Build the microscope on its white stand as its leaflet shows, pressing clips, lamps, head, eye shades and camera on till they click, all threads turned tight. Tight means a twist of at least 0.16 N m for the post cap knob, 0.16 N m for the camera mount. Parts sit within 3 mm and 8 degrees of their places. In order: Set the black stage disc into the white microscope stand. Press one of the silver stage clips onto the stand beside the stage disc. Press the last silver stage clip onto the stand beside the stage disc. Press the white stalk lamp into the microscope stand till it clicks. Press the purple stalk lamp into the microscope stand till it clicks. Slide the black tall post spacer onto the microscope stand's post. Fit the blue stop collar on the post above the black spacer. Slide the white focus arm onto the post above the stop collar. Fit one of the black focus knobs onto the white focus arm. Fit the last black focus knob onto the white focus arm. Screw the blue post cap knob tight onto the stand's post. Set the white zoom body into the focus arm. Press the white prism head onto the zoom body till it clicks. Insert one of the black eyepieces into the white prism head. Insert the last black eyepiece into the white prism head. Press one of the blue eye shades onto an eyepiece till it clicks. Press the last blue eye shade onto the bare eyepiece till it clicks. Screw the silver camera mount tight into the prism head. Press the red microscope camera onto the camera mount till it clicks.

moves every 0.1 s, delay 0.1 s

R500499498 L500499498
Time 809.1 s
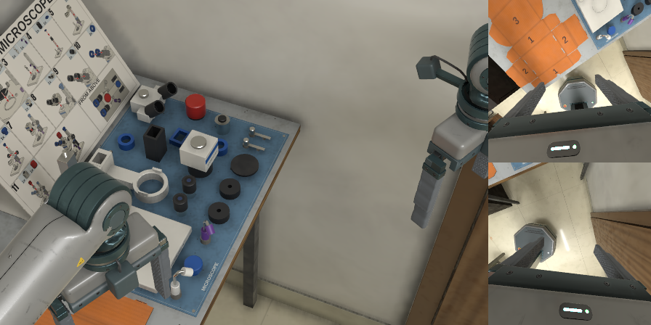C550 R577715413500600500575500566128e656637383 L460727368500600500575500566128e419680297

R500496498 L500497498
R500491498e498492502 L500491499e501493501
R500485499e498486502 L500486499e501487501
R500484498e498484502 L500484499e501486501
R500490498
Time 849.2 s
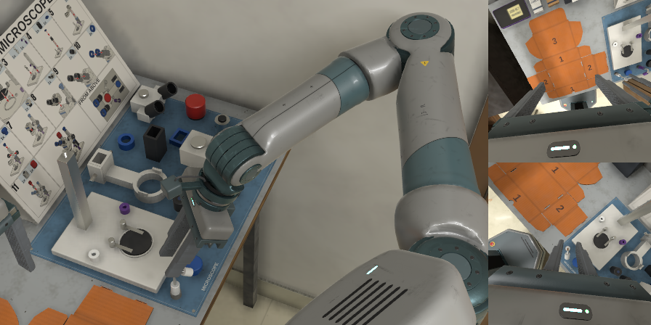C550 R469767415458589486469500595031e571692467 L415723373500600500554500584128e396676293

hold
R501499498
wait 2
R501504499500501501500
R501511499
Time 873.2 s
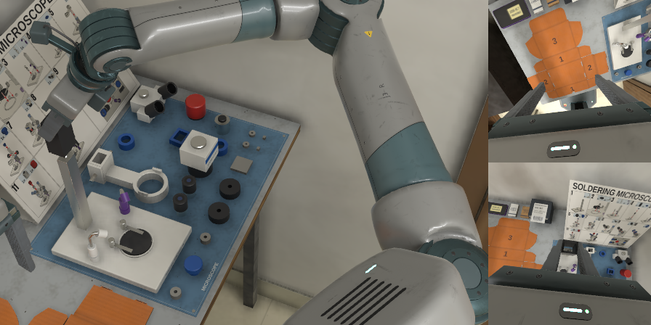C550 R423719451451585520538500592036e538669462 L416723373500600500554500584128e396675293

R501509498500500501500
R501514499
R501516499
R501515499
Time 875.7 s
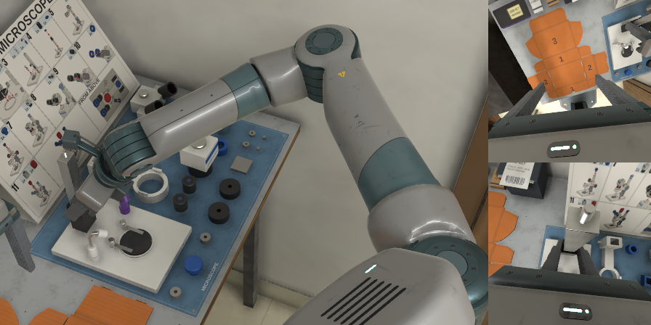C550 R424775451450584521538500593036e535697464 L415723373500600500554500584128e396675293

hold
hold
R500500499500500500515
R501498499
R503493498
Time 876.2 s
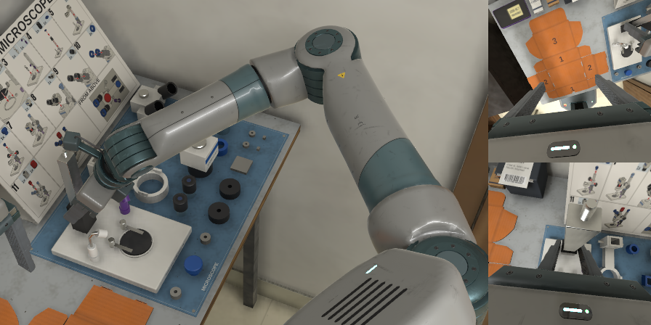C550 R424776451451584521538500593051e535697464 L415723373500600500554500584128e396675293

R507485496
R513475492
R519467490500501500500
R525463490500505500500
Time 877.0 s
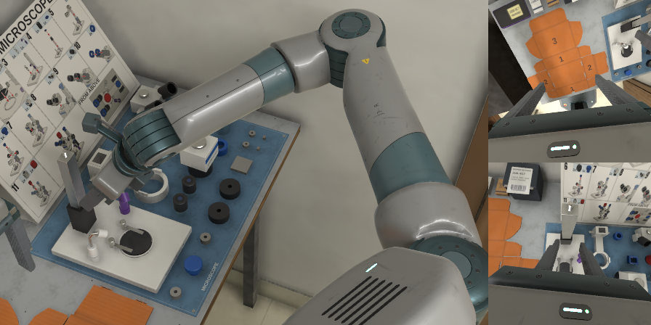C550 R437760450454584528552500586044e545690466 L416723373500600500554500584128e396675293

R526504531500525499500
R522506536500525499500e503504500
R519506538500525500500e500503500
R518505539500525500500e498503500
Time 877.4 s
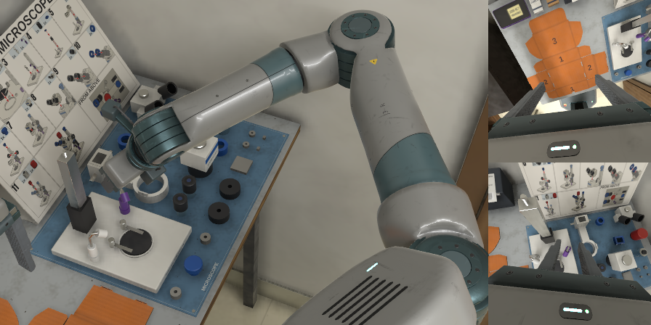C550 R445762461464584539574500568044e548691466 L416723373500600500554500584128e396675293

R517504540500525500500e496503500
R517503540500525500500e494502499
R517503540501525500500
R517503539501525500500
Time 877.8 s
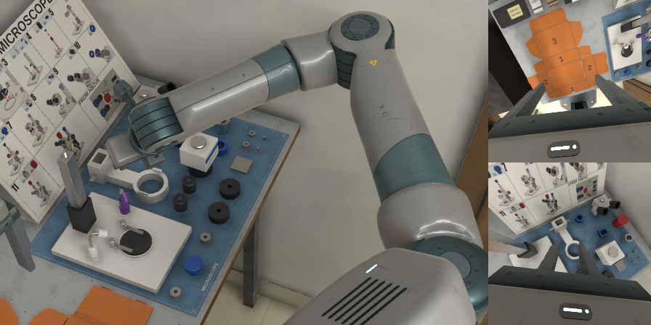C550 R451764475476585548590501544044e548692466 L416723373500600500554500584128e396675293

R517503538501525500500
R517502538500525500500
R518503538500525500500
R518504537500525500500e487504498
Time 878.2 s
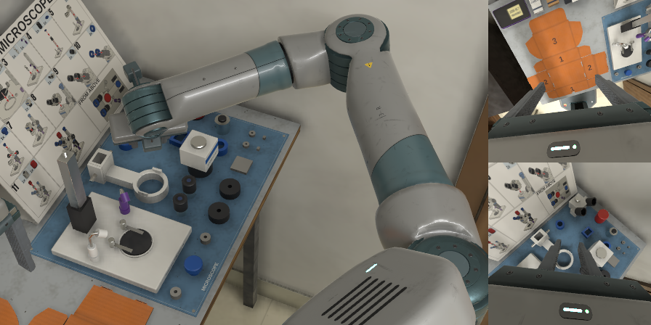C550 R456765488491585552599501517044e546693466 L416723373500600500554500584128e396675293

R519506536500525500500e487504498
R518508536501524500500e485504497
R519511535501524500500e483507497 Le500504501
R518515532501524500500
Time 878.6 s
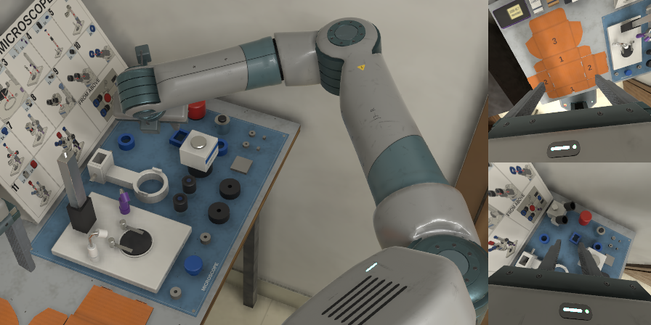C550 R462768501506585553599500489044e542694465 L416723373500600500554500584128e396675292

R518521528500525500500
R514523522500523500500
R512525515501521500500
R508523508501515500500
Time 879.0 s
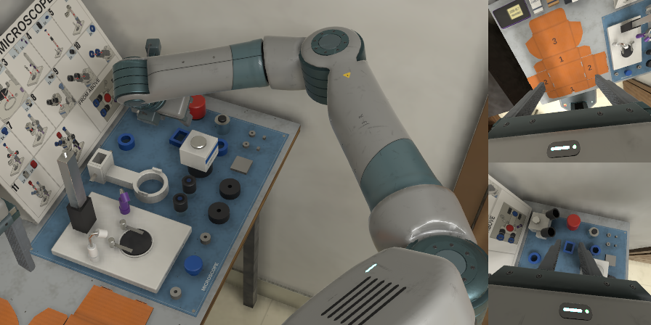C550 R467776509520585549593500462044e536699464 L416723373500600500554500584128e396676293

R505519503501510500500
R502511500
hold
hold
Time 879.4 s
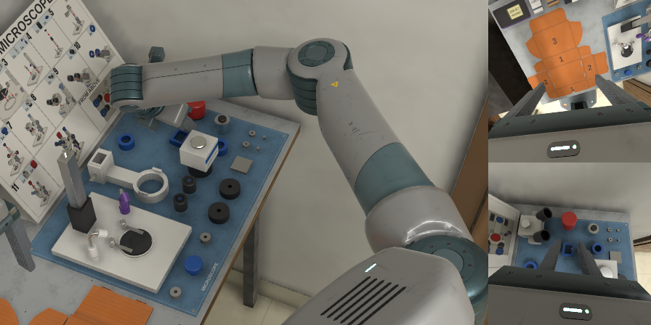C550 R468782510524585547589500454044e533702463 L416723373500600500554500584128e396676293

hold
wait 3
R500503499
R500507498
R500514498
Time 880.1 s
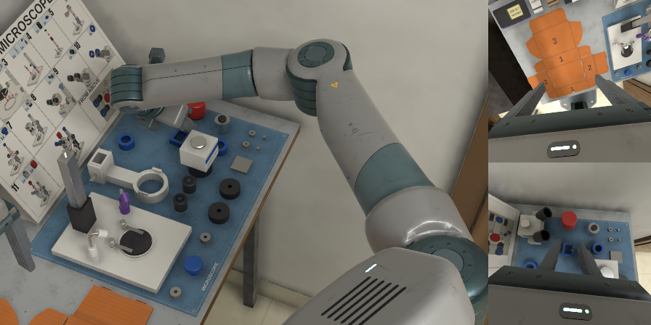C550 R468783510524585547589500454044e533703462 L416723373500600500554500584128e396676293

R500519498
R500519498e492509496
R500515498
R500508498
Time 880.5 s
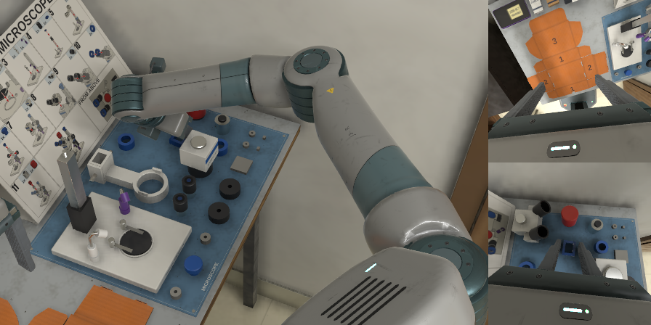C550 R468789510524585547589500454044e531705462 L416723373500600500554500584128e396676293

hold
hold
R500498499500500500460
R500498499500500500460
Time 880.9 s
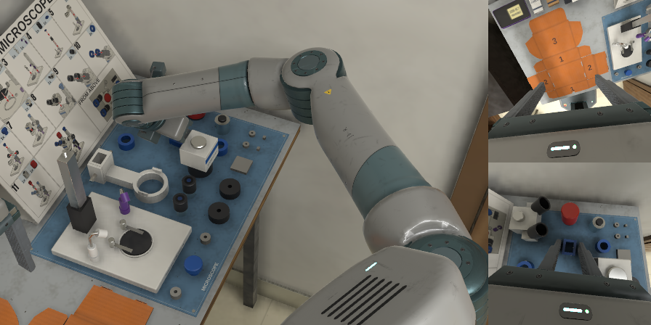C550 R468790510524585547589500454032e531706462 L416723373500600500554500584128e396676293

R500498499500500500468
hold
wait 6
R500491499
R499484498500499500500
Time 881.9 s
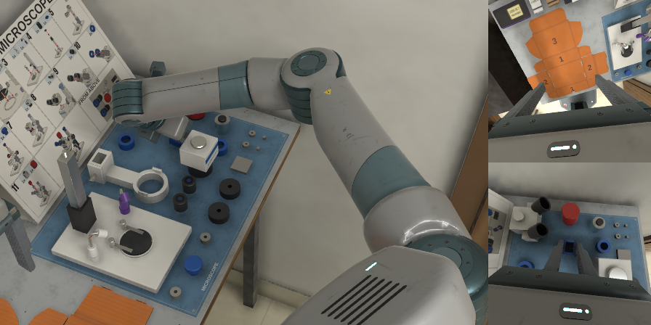C550 R467790510524585547589500454031e531706462 L416723373500600500554500584128e396676293

R497477496500495500500
R495474493500489500500
R492475491500483500500
R490476491500479500500
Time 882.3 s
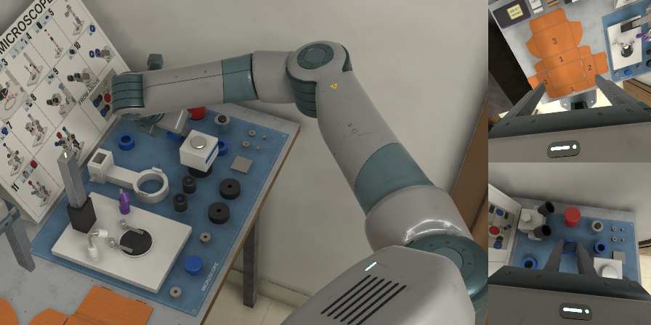C550 R466782509519585549593500464031e535702463 L416723373500600500554500584128e396676293

R489478490500477500500
R489479489500476500500e518487505
R488479488500475500500e518488504
R488480487500475500500e519487504
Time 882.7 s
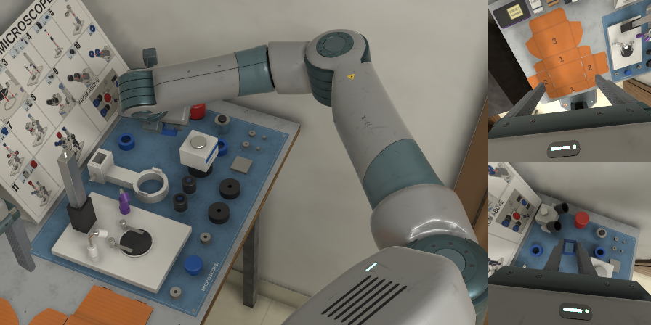C550 R462776506505585553599500490031e542698465 L416723373500600500554500584128e396676293

R487480486500475500500
R488482485500475500500
R487481485500475500500
R487481485500475500500
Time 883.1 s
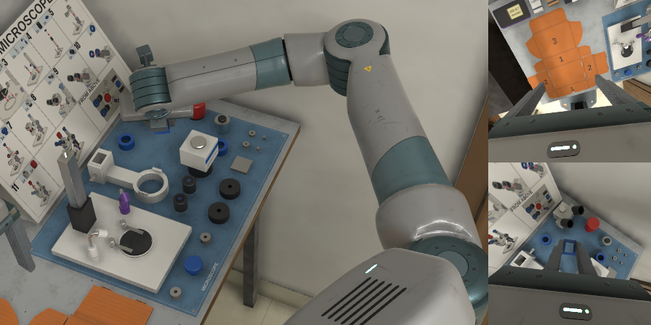C550 R458770502490585552598500519031e548694466 L415723373500600500554500584128e396676293

R487481485500475500500
R487481484500475500500
R487482483500475500500
R487482484500475500500e513491501 Le500501501
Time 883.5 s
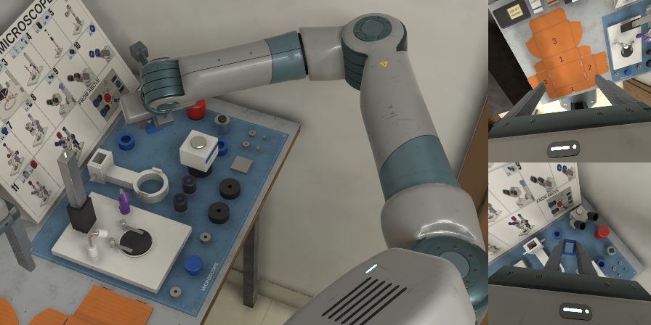C550 R454764497476585547589500546031e554692467 L416723373500600500554500584128e396676293

R487481483500475500500
R487481483500475500500
R488482482500475500500
R487482482500475500500
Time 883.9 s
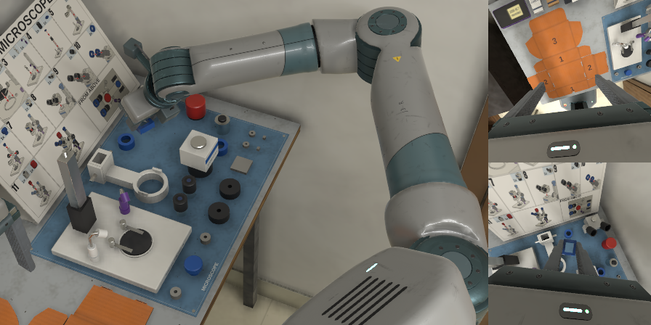C550 R449759492464585539572499569031e559689467 L416723373500600500554500584128e396676293

R487482482500475501500
R488482482500475501500
R488483482500475500500
R488482481500475500500
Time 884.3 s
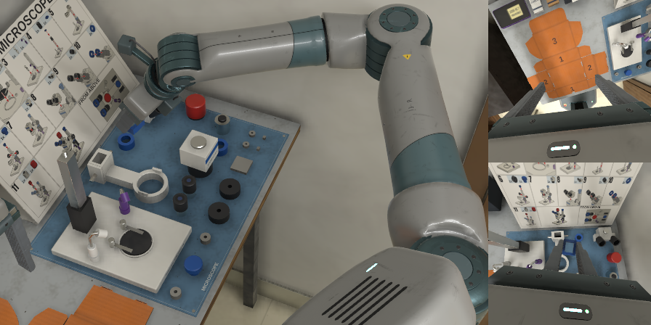C550 R445753486454585527549500587031e562688467 L416723373500600500554500584128e396676293

R488482481500475500500
R488482481500475500500e495495500
R489482481500475500500e494494499
R489482481500475500500e491496500
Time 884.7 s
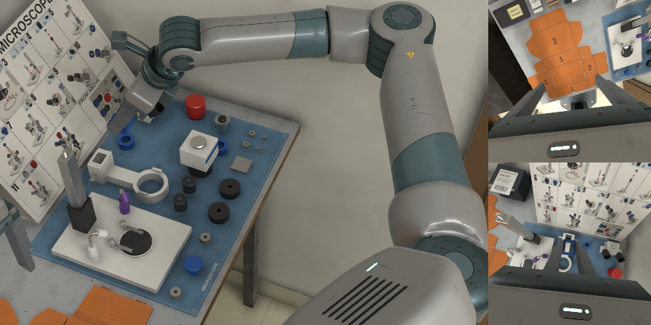C550 R441748480448585512523500597031e561686467 L416723373500600500554500584128e396676293

R490483480500475500500e489498500
R489482480500475500500e486499500
R490484480500475500500e486497499
R490484480500475501500
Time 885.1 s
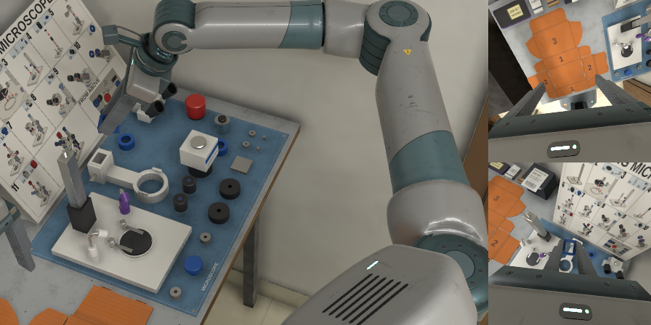C550 R438743474447585497494500600031e558686467 L416723373500600500554500584128e396676293

R490483480500475501500
R490482480500475500500
R491483480500475500500
R491484480500475500500
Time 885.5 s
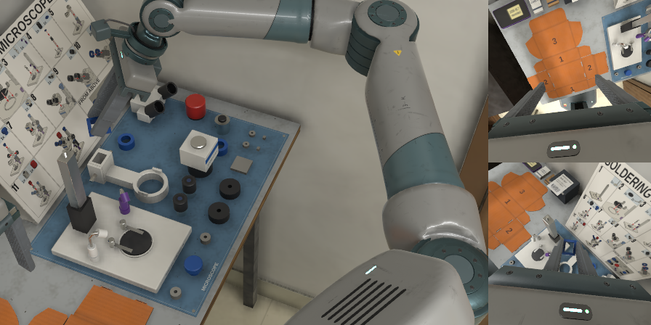C550 R434738468450585482466500594031e553685466 L416723373500600500554500584128e396676293

R491484480500475500500
R491484480500475500500
R491484480501475500500
R491484480501475500500
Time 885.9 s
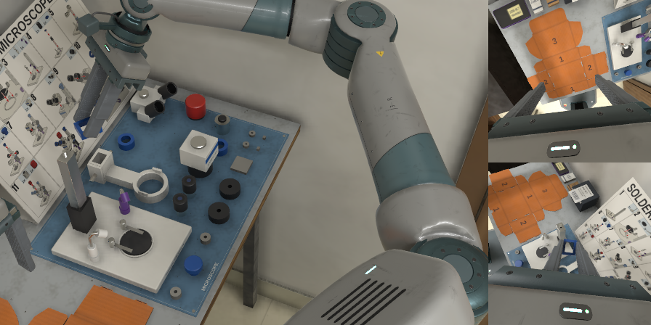C550 R431733462457585468441500581031e544685465 L416723373500600500554500584128e396676293

R491485479500475500500e462495492
R492486480500475500500e462493490
R492487480500475500500
R492488480501475500500
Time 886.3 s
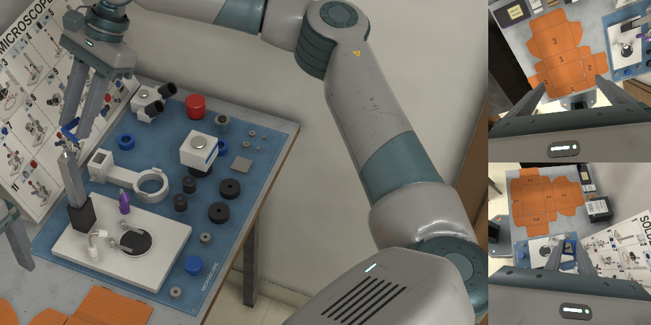C550 R428729456468585457420500560031e532683463 L416723373500600500554500584128e396676293

R491489479500477500500
R491494479500480500500
R493504484500487500500
R496510490
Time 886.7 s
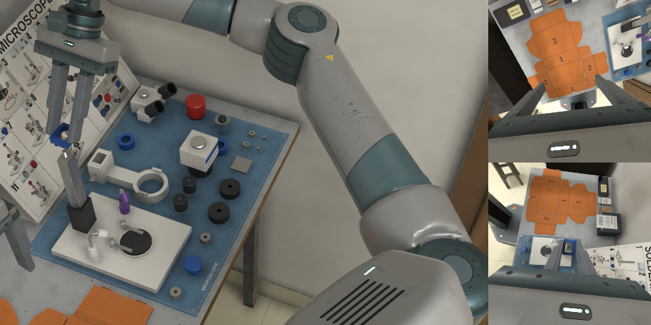C550 R425727450479585451408500540031e521682459 L415723373500600500554500584128e396676293

R498510495
hold
hold
hold
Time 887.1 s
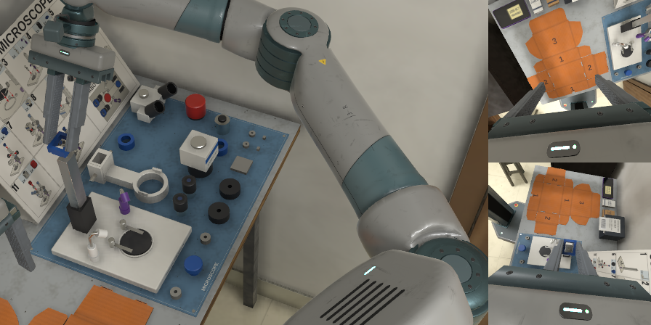C550 R425729449480585451408500538031e520684458 L416723373500600500554500584128e396676293

hold
hold
R501499498500499500500
hold
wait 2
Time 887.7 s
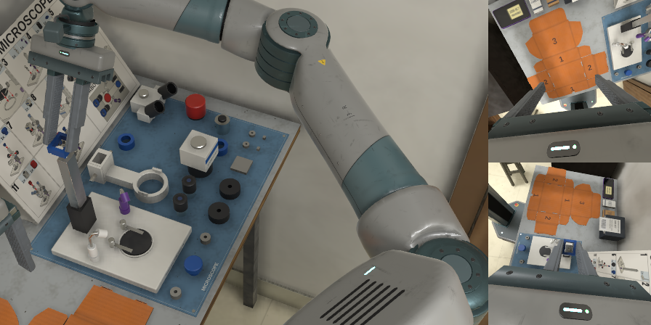C550 R425730449480585450407500537031e520684458 L416723373500600500554500584128e396676293

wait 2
R501503499
R501509499
R500514499
R500515498
R500514498
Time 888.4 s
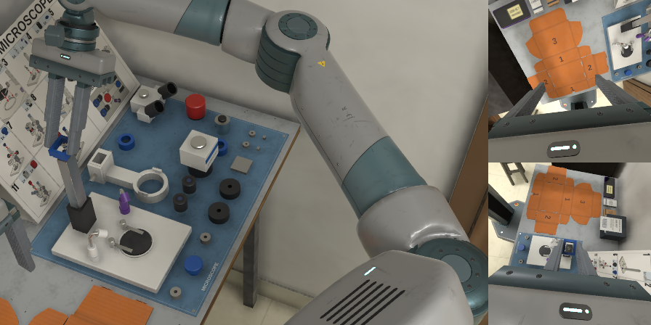C550 R425733449480585450407500537031e520686459 L416723373500600500554500584128e396676293

R501511498501500500500
R501506498
hold
hold
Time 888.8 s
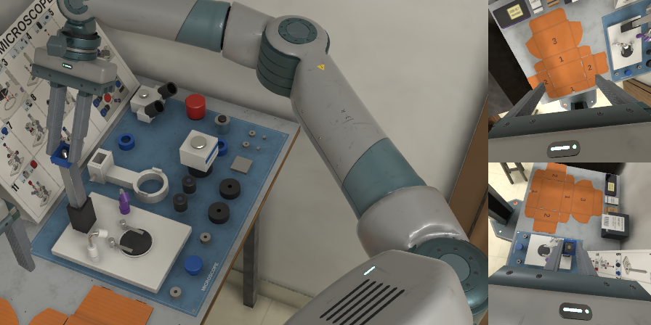C550 R425737449480585451407500537031e521688459 L416723373500600500554500584128e396676293

hold
R500506499e497501498
R500514499
R501529499
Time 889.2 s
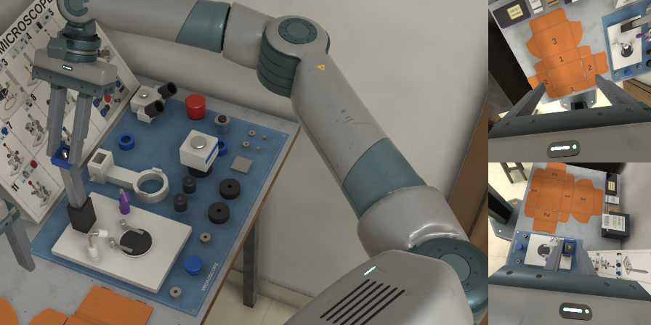C550 R425738449480585451407500537031e521688459 L416723373500600500554500584128e396676293

R501542499
R501553499
R500556499e497529497
R501551498e495525497
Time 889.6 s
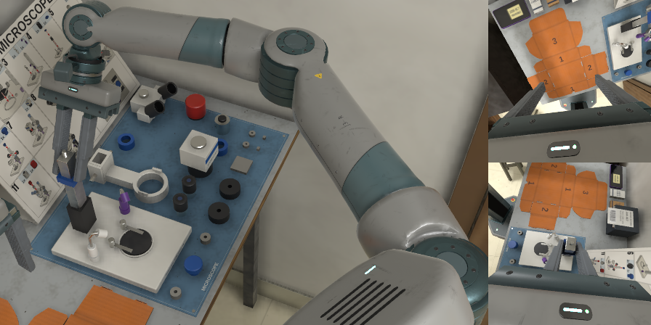C550 R425754449480585451407500537031e521696459 L415723373500600500554500584128e396676293

R501543498e495521496
R501532498e494517496
R500521499e495513496
R500511499e494507497
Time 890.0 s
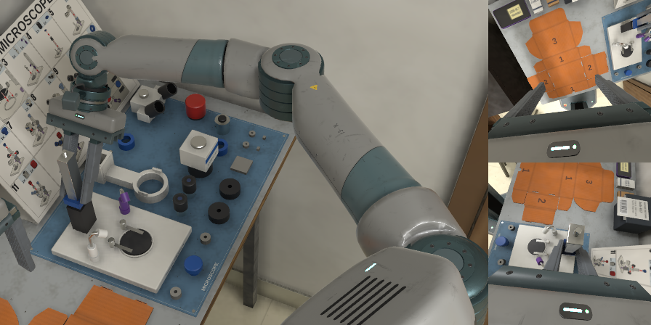C550 R425767449480585451407500537031e521702458 L415723373500600500554500584128e396676293

hold
hold
hold
hold
R501499499500500500516
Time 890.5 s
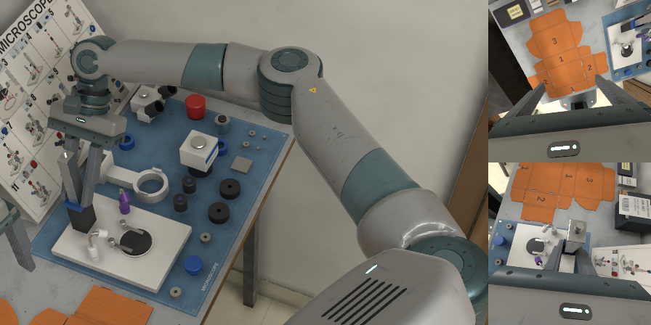C550 R425768449480585451407500537031e520702458 L416723373500600500554500584128e396676293

R501498500
R502493502
R503486505
R506477510501503500500
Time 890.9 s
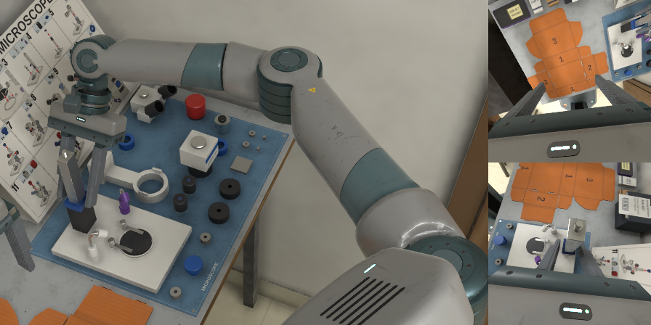C550 R425766450480585450407500537047e520702458 L415723373500600500554500584128e396676293

R508472514501507499500
R510471516502513497500
R512474515502518496500
R515478514502522495500e528483509
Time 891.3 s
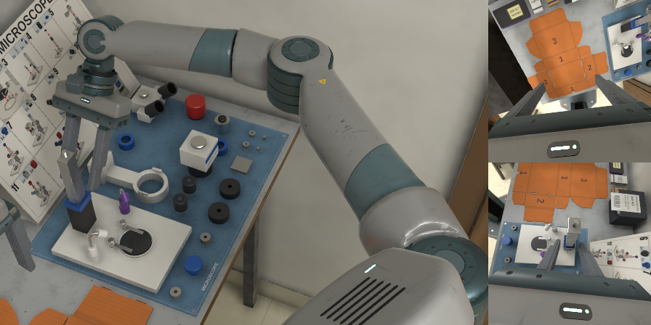C550 R428758455476586455412501548047e526697461 L416723373500600500554500584128e396676293

R518481513502523496500e531484510
R521484512502524495500e532485510
R524488512502523495497e533489508
R525493512501523495500e533491506
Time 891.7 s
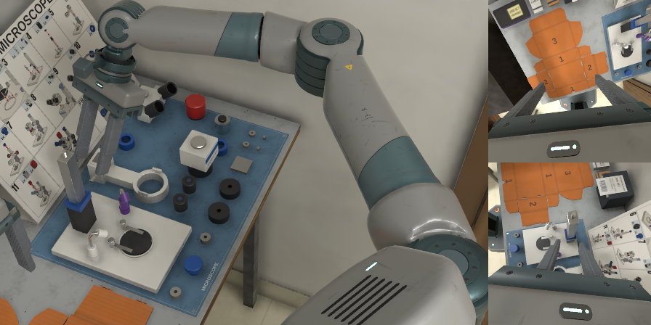C550 R434753460470588464429504570044e538692464 L416723373500600500554500584128e396676293

R525497513502523495500
R523504515502523495500
R520508517502523495500
R514513519502524495500
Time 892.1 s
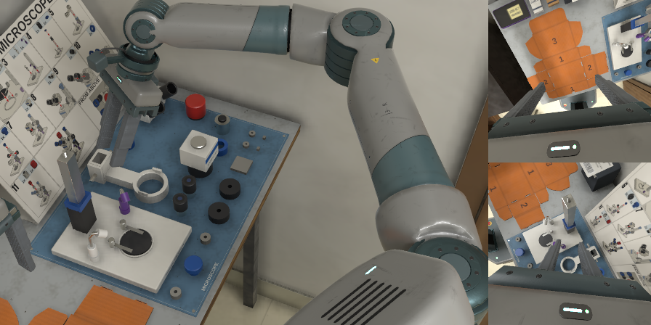C550 R442753465467591475450506586044e548690466 L416723373500600500554500584128e396676293

R507517520502524495500
R500519521502523495500
R494520520502523495500
R491521519502523495500
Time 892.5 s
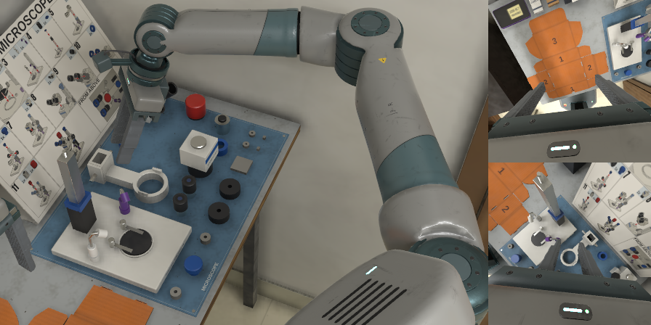C550 R443760473467593485475506597044e549690466 L416723373500600500554500584128e396676293

R490521517503524495500e481500497
R489521516503524496500
R490522514503523496500
R490523513503523495500
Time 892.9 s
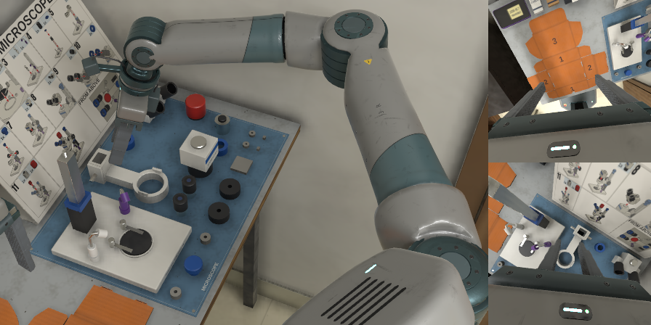C550 R439767479469595497503505600044e543691465 L416723373500600500554500584128e396676293

R491524511503523495500
R493524508502522495500
R496523506502520496500
R498519503502515497500
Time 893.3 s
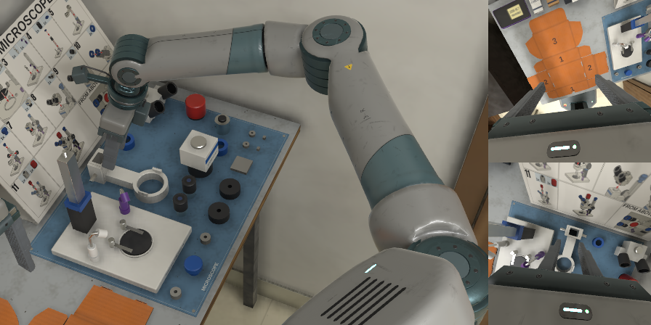C550 R436776482475597506528502596044e536693464 L415723373500600500554500584128e396676293

R500516501502509498500
R500510500
R500504499500502500500
R500500499
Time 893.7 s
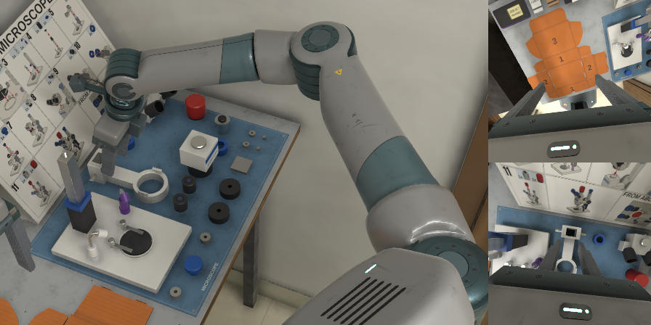C550 R436780483478597509536500593044e534694463 L416723373500600500554500584128e396676293

hold
hold
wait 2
R501503498e494501499
R501509498e494503498
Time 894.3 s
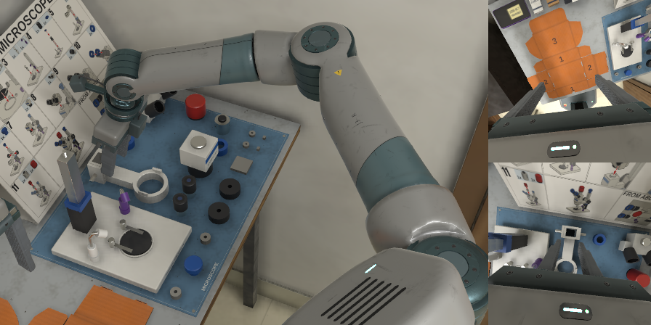C550 R436781483478597509536500593044e534695463 L416723373500600500554500584128e396676293

R500518498
R501524499
R501524499
R501518499
